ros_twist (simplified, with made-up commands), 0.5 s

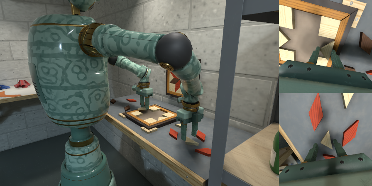R 331 -437 898, 0 0 -100, 100 -8 0, 50. L 389 -49 906, 0 -4 -100, 1 100 -4, 37. Base. Camera -226 -869 1275, 55 79 -26, 81 -58 -2

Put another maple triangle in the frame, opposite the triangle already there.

right_twist: {linear: {x: 0.000, y: 0.000, z: -0.021}, angular: {x: 0.00, y: 0.00, z: 0.00}}
right_gripper: {position: 0.050}
left_twist: {linear: {x: 0.000, y: 0.001, z: -0.017}, angular: {x: 0.00, y: 0.00, z: 0.00}}
left_gripper: {position: 0.035}
cmd_vel: {linear: {x: 0.000, y: 0.000}, angular: {z: 0.000}}
